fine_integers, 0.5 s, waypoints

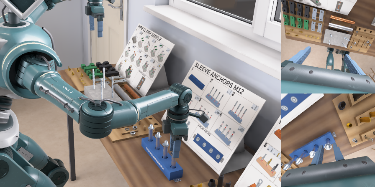R 454 -441 860, 0 0 -100, -26 -97 0, 31. L 402 253 1089, 0 0 -100, 0 -100 0, 110. Base. Camera -84 -1330 1547, 38 82 -42, 92 -40 4
45368,-44136,85968,-31137,4139,69,3068,40161,25294,108853,31411,27,10,11000,0,0,0

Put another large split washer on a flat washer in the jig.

45049,-42888,90039,-31107,4276,82,3068,40174,25314,108842,31411,27,12,11000,-13,-19,1
